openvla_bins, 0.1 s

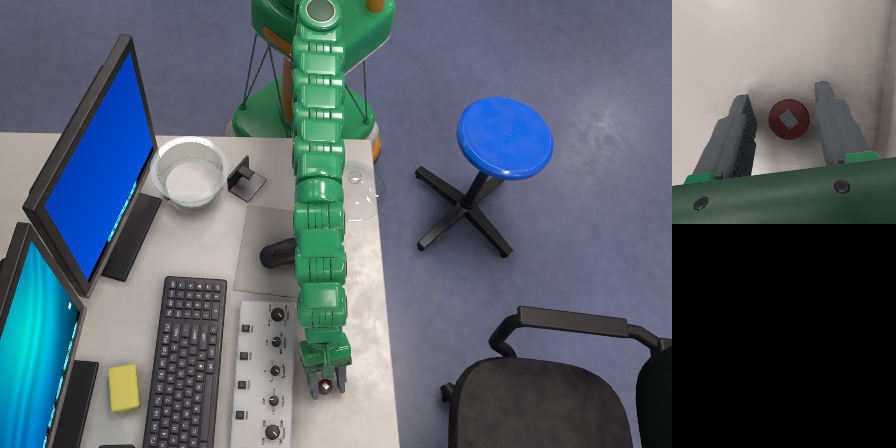R -18 338 1349, 4 85 53, -96 17 -21, 47. Camera 1365, 11 -47 -88

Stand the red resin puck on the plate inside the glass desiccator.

128 128 128 128 128 128 19
